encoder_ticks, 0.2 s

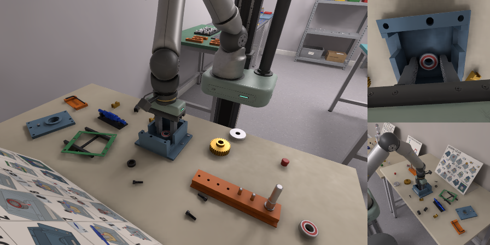R joints 29 38 30 113 -31 37 21, 510 -45 27, 0 0 -100, -1 -100 0, 41. Torso joints 510. Base. Camera 919 223 421, -72 -36 -59, -47 88 4
2383,2482,2388,3334,1695,2465,2286,41,510,0,0,2048

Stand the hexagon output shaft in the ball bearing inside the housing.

2390,2469,2397,3334,1705,2478,2278,41,510,0,0,2048
